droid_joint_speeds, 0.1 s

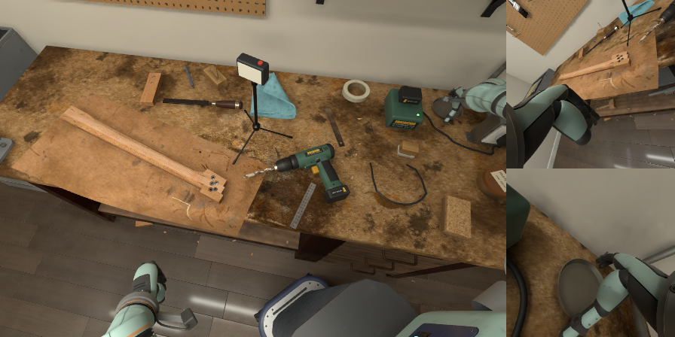R joints 46 82 -94 43 107 -25 51, 380 -785 9, 2 -3 -100, 50 -87 3, 81, tips 13 -25 95, 18 103 95, 3 103 97. L joints 47 88 -48 136 77 -74 81, 400 259 163, 0 0 -100, -98 18 0, 0, tips 18 -37 67, 14 -40 105, 5 -37 63. Torso joints 334. Base. Camera 252 101 750, 39 -23 -89, -56 -83 -4

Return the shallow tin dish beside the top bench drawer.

[0.07, 0.09, -0.03, 0.12, -0.08, -0.03, 0.10, 0.00, 0.000, 0.000, 0.000, 0.000, 0.000, 0.000, 0.000, 0.000, 0.000, 0.00, 0.00, 0.00, 0.00, 0.00, 0.00, 0.00, 1.00, 0.000, 0.000, 0.000, 0.000, 0.000, 0.000, 0.000, 0.000, 0.000, 0.000, 0.000, 0.000, 0.00]
